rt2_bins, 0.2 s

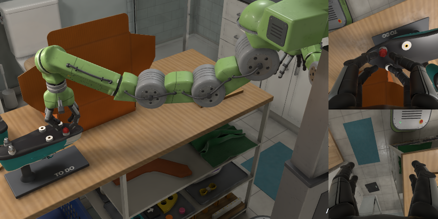R 416 -343 113, 0 0 -100, 0 100 0, 126, tips 18 -74 147, 18 74 147, -18 74 147, -18 -74 147. L 394 711 194, 7 -2 -100, 20 98 -1, 24, tips 18 20 146, 18 -20 147, -18 -19 147, -18 20 147. Base. Camera -639 887 982, 71 -38 -59, -47 -88 1

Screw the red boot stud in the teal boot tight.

0 128 128 128 128 128 128 0 128 128 128 128 128 128 128 128 128 128 128 128 127 134 128 128 128 216 208 128 128 128 128 128 128 128 128 128 128 128 128 128 128 128
